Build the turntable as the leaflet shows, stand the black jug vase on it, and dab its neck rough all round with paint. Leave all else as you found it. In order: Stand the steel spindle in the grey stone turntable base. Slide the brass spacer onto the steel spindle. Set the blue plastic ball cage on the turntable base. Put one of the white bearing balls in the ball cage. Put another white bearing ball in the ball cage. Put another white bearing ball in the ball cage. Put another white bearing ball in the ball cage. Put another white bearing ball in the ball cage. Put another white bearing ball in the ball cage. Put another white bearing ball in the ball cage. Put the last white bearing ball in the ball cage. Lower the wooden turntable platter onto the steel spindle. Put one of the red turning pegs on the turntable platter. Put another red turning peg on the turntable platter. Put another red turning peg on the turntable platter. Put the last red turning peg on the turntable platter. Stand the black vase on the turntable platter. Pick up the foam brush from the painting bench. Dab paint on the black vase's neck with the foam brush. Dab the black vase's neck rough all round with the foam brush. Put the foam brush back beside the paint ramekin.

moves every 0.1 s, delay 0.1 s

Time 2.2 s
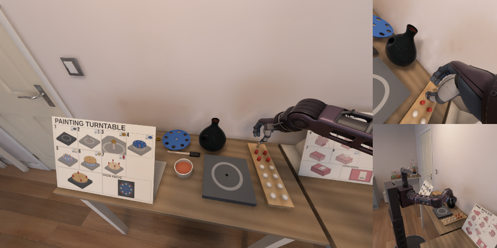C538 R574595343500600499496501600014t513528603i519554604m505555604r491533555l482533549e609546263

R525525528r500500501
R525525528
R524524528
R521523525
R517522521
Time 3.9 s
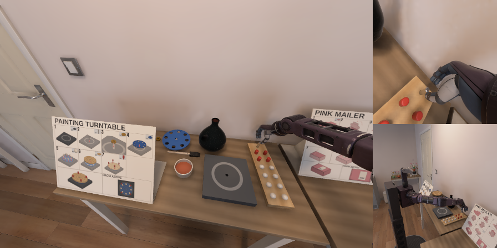C538 R593619365500600500496500600027t513519604i520559606m505559605r492534556l482533550e601554278

hold
hold
hold
R500505498t500506500i500494500m500495500
R501511498
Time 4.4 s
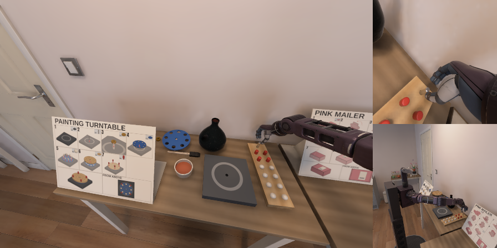C538 R593620365500600500496500600025t513520604i520558606m505559605r492534556l482533550e601554278

R501515498i500494500m500495500
R499514499t500504500i500494500m500495500
R498511499t500504500i500494500m500495500
R499507499t500504500i500494500m500495500
Rt500504500i500494500m500495500
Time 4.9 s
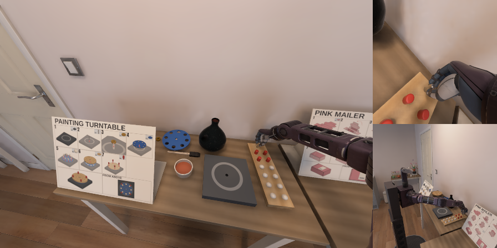C538 R594626364500600500496500600009t513528605i520548606m505550605r492534556l482533550e600557279

R499501499t500501500m500495500
Rt500499500i500499499m500495500
R499498499t500505499i499496499m500499499
R499489499t501511497i499495498m500498498r500500498l500500499
R496480498t501512496i499494498l501500498
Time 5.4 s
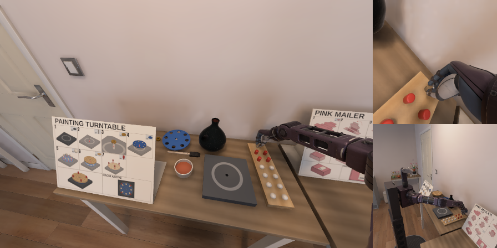C538 R594625364500600500496500600005t513528605i520545606m505547606r492534556l482533550e601557279

R480480491500496500500t501510497m500496498r500500497
R463486483500491500500l501500498
R451492477500488500500r500500498l501500498
R448495472500487500500t501510497i498494498m499495498r500500498l500500498
R447496468500486500500t501511496m499494497r500500498l500500498
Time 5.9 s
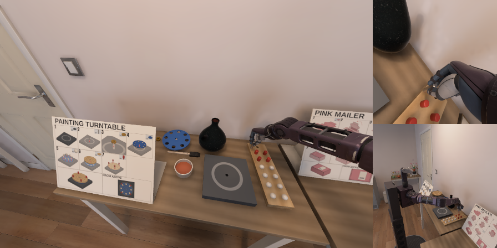C538 R576619356500600500481500598004t513530604i521545606m505548605r492533552l483533547e604553274

R449495465500486500500t502512496i498493497r500500498l500500498
R451496461500486500500r500500498
R454496458500486500500r500500498l500501498
R457496457500486501500r500501498
R462497457499487501500
